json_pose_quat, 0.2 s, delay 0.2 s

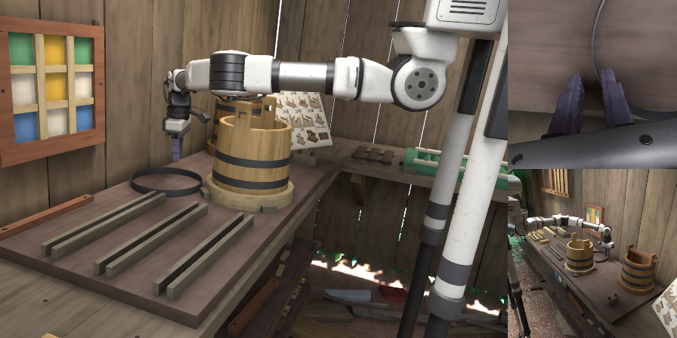R 851 -198 84, 1 -5 -100, -22 97 -5, 19. Base. Camera 277 889 430, 28 -92 -29, -94 -32 10
{"arm": {"position": [0.851, -0.198, 0.084], "rotation": [0.004, -0.110, 0.994, -0.025], "gripper": 0.019}, "base": [0.000, 0.000, 0.000]}

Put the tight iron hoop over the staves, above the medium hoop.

{"arm": {"position": [0.851, -0.198, 0.048], "rotation": [0.005, -0.110, 0.994, -0.025]}}
